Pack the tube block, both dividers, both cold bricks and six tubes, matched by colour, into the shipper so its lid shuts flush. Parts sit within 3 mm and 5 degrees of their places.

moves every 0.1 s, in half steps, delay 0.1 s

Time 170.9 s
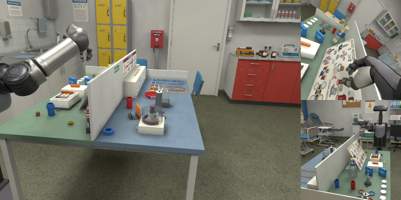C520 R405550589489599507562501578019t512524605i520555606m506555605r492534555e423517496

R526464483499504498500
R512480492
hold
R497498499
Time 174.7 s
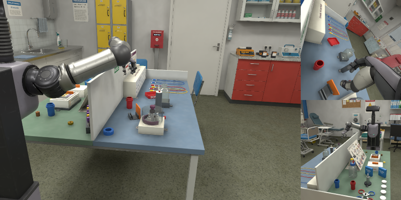C520 R473568566496600505582500557032t512517605i520562606m506562605r492534555e471528476

R535546479497514499500
R534552481497514499500
R530554482497514499500
R527560485497514497500
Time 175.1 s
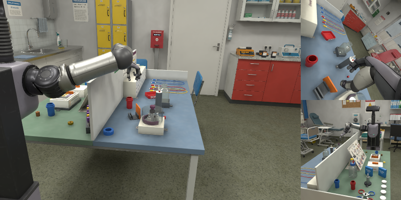C520 R480578562498600504587500548032t512517605i520562606m506562605r492534555e473532473

R523562487497514497500
R521568487497514499500
R517570488497514499500
R514574490497514499500e502524512
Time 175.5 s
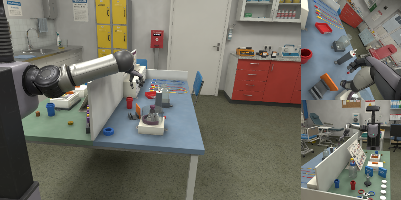C520 R484590559499600502591500541032t512517605i520562606m506562605r492534555e474535474

R510574493497512499500
R507576496497510499500
R505574496497510499500
R503566497
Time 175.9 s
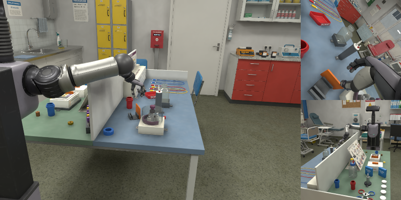C520 R486602559500600500594500535032t512517605i520562606m506562605r492534555e473538476

R501552497
R499532498
hold
hold
